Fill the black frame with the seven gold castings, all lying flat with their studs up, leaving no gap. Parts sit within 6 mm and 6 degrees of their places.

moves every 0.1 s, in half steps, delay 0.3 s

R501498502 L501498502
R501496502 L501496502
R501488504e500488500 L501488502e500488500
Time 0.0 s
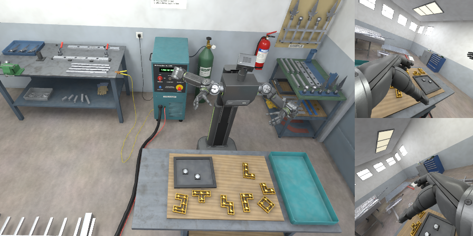C545 R551742518530523407407486467081t513490603i518589604m503590605r489590602l476588586e512753620 L670777529407537504512519598081t513510603i518411604m503411605r489410602l476412586e747821589

R501474504e500476500 L501474504e500476500
R500458504e500460500 L501458504e500460500
R500446504e500448500 L500446504e499450498
R499434503e502438499 L499434503e500438494
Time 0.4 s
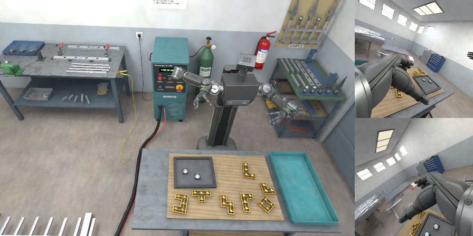C545 R551740518530523407407486467081t513490603i518589604m503590605r489590602l476588586e512752620 L670776529407537504512518598081t513510603i518411604m503411605r489410602l476412586e747820589

R501432502e502436499 L499434503e500438494
R501436502e502440499 L501438502e500440496
R501442502e502444499 L501442502e499444498
R501442504e500446500 L501444502e500444500
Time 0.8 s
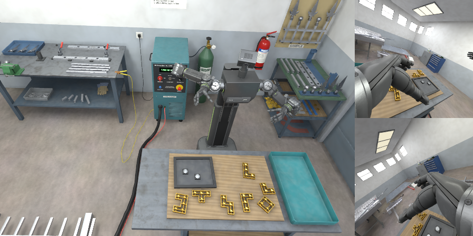C545 R551731518530523407407487467081t513490603i518589604m503590605r489590602l476588586e512742620 L670766529407537504512519598081t513510603i518411604m503411605r489410602l476412586e747810588

R501442504e499444498 L501442502e500444500
R501442504e499444498 L501442504e500444500
R501446504e499446498 L501446504e499446503
R501444502e500444500 L501444504e500446500
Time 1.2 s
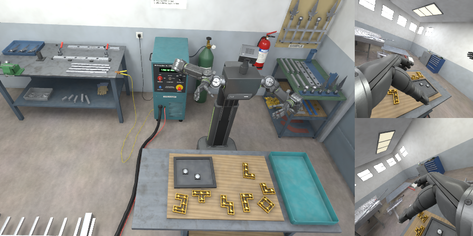C545 R551721518530524407407486467081t513490603i518589604m503590605r489590602l476588586e512733620 L670757529407537504512518598081t513510603i518411604m503411605r489410602l476412586e747801588

R501446502e500446500 L501446502e500448500
R499446503e500448500 L501446502e500448500
R500446504e500448500 L501448502e500448500
R500446504e499448498 L501448502e500448500
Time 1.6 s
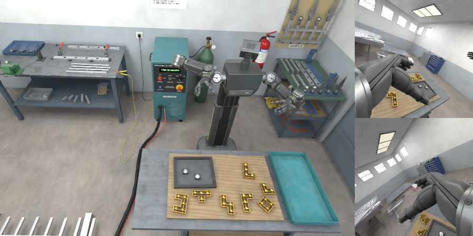C545 R551712518530523407407486467081t513490603i518589604m503590605r489590602l476588586e512724620 L670747529407537504512518598081t513510603i518411604m503411605r489410602l476412586e747792588

R501448504e499448498 L499448503e498448501
R501448504e499446498 L500446504e498448501
R501452502e497448499 L500452504e498450505
R501460502e497456499 L501460504e498458507
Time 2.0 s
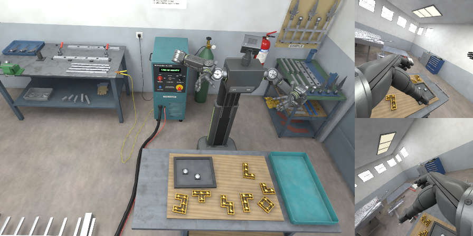C545 R551704518530523407407486467081t513490603i518589604m503590605r489590602l476588586e512716620 L670739529407537504512518598081t513510603i518411604m503411605r489410602l476412586e747783588

Re497472499 L501476502e500472506
R501488504 Le499486503
hold
hold
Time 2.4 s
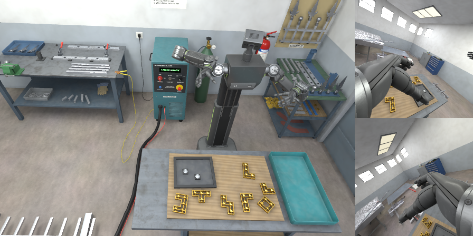C545 R551697518530523407407486467081t513490603i518589604m503590605r489590602l476588586e512708620 L670732529407537504512518598081t513510603i518411604m503411605r489410602l476412586e747776589

hold
hold
B502499497
B505495488
B511490475
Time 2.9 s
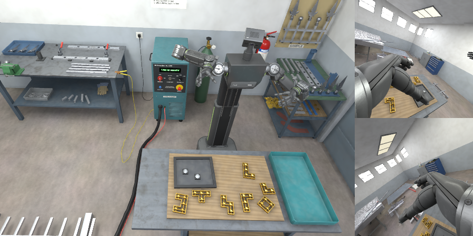C545 R551697518530523407407486467081t513490603i518589604m503590605r489590602l476588586e512707620 L670732529407537504512518598081t513510603i518411604m503411605r489410602l476412586e747776589

B517485462
B522480450
B525476441
B529472433
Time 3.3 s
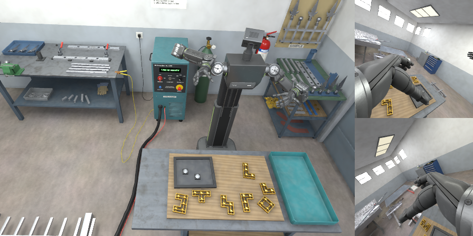C545 R539696520522523405404486475081t513490603i518589604m503590605r489590602l476588586e508707623 L658732521408537512520519596081t513510603i518411604m503411605r489410602l476412586e741776578

B532469426
B533467421
B533467419
B534467420
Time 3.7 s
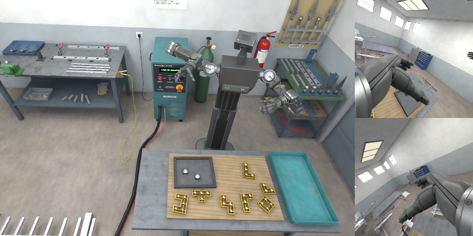C545 R511696526506524403401486491081t513490603i518589604m503590605r489590602l476588586e497707636 L628732507411537527536518591081t513510603i518411604m503411605r489410602l476412586e717776547

B533467422
B531469426
B528472432
B526476440
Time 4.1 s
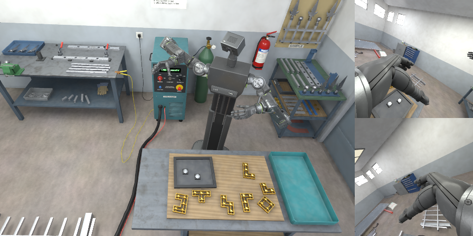C545 R476696544483523404402486514081t513490603i518589604m503590605r489590602l476588586e488707653 L585732498420537547556518581081t513510603i518411604m503411605r489410602l476412586e682775516

B522480451
B517485462
B511490474
B505495487
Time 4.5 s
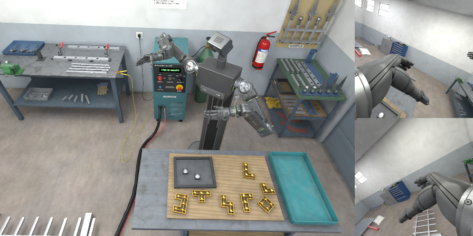C545 R451697563467523409406487531081t513490603i518589604m503590605r489590602l476588586e484708668 L552732498430537560570518569081t513510603i518411604m503411605r489410602l476412586e651775498

hold
hold
hold
hold
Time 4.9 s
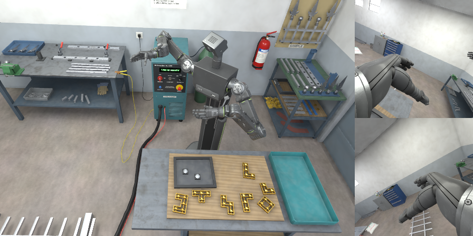C545 R446697568462523410408487536081t513490603i518589604m503590605r489590602l476588586e483707672 L543732499433537564573518566081t513510603i518411604m503411605r489410602l476412586e642775495

hold
hold
hold
hold
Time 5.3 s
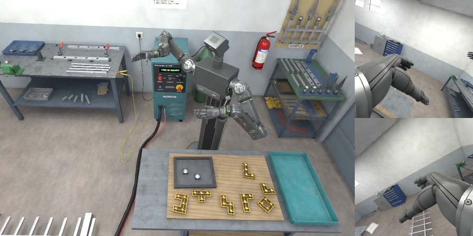C545 R447697568462524410408487536081t513490603i518589604m503590605r489590602l476588586e483707671 L543732499433537564573518566081t513510603i518411604m503411605r489410602l476412586e642776495

hold
hold
hold
hold
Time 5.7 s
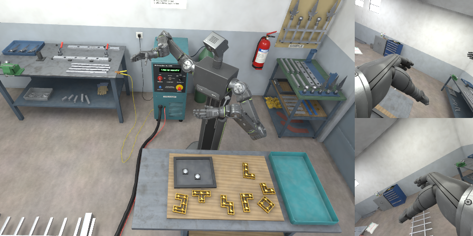C545 R447696568462523410408486536081t513490603i518589604m503590605r489590602l476588586e483707672 L544732499433537564573519566081t513510603i518411604m503411605r489410602l476412586e642775495

hold
Lm500502500
Li498500500m500517498r500511501l500503502
Li496500500m500540486r500539494l501520506
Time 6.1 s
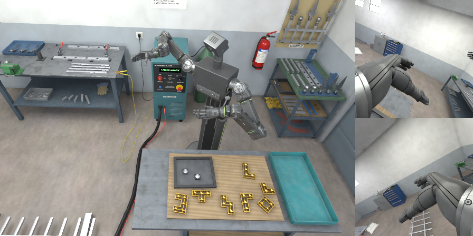C545 R447697568462523410408486536081t513490603i518589604m503590605r489590602l476588586e483707672 L543732499433537564573518566081t513510603i518411604m503411605r489410602l476412586e642775495

Li496500500m501547466r501551474l505547495
Li497500500m502532462r502539459l506550470
Lm501512473r502517462l504531461
Lm501502489r500503479l501507471
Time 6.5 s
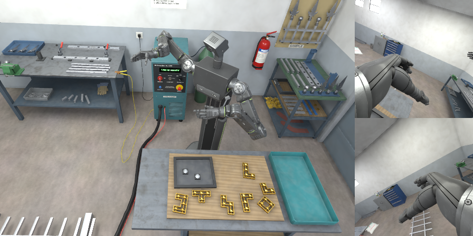C545 R447696568462523410408486536081t513490603i518589604m503590605r489590602l476588586e483707672 L544732499433537564573518566067t513510603i514411604m504451590r490449594l478437591e642775495

Lm500500496r501501492
Lt500499500i500501500m500500499l500499496
L510506498497498497500t500495501i500504501
L523516493493494494500t500494501i500506501
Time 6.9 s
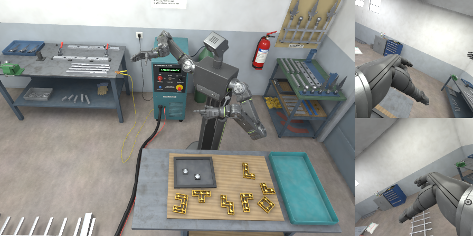C545 R447696568462523410408486536081t513490603i518589604m503590605r489590602l476588586e483707672 L544732499433537564573518566061t513510603i513411604m505463563r492466556l482467551e642775495

L545534483486490486500t500491502i500509502r500500499
L565552473481484477500t500498500i500503500
L588572462473478469500t500493501i500507501m500500499
L605588456468474461500t500501500i500499500m500501500e598492566
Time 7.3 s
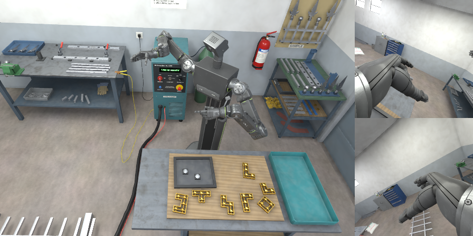C545 R446697568462523410408487536081t513490603i518589604m503590605r489590602l476588586e483707672 L546734498432541561571518568051t513504605i513418605m505463563r492467556l482467550e645775496

L616600450466470455500t500501500e591502577
L621606448466468451500r500500501e592492585
L621608446468468448500e591480587
L621608446469468446500m500499500e584470586
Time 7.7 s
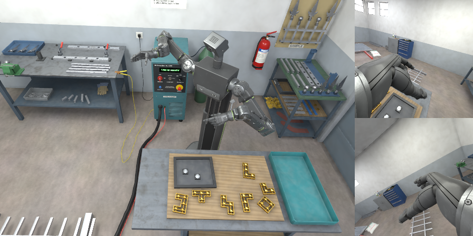C545 R447696568462523410407486535081t513490603i518589604m503590605r489590602l476588586e483707672 L562748490435562543565517574048t513502605i513420606m505464562r492467555l482467550e661774506

L621608446471468445500e574466583
L621608446472468444500e559476578
L620608444474468443500e551470568
L620610444476468443500e539474558
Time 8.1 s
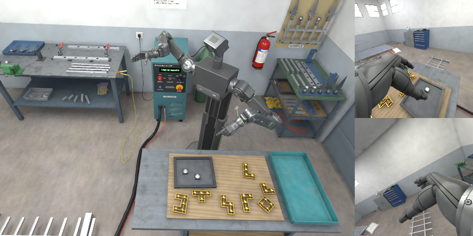C545 R447696568462523410407486535081t513490603i518589604m503590605r489590602l476588586e483707671 L582767480450584519555513583049t513503605i513419606m505463563r492467556l482467550e675771521

L619610442480468441500e528480545
L619612442482466441500e517488534
L618612440484466440500e510492520
L618614440484466440500e507490506
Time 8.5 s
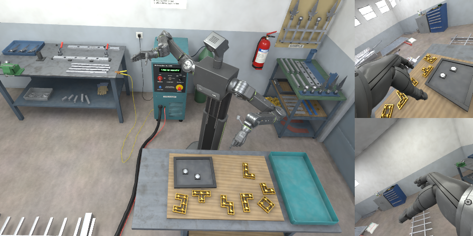C545 R447696568462523410408486536081t513490603i518589604m503590605r489590602l476588586e483707671 L602785470477597501543510590049t513503605i513419606m505463563r492467556l482467550e682768531

L618614440486466441500
L618616440490466440500
L618616438492468439500
L618620438494468438500
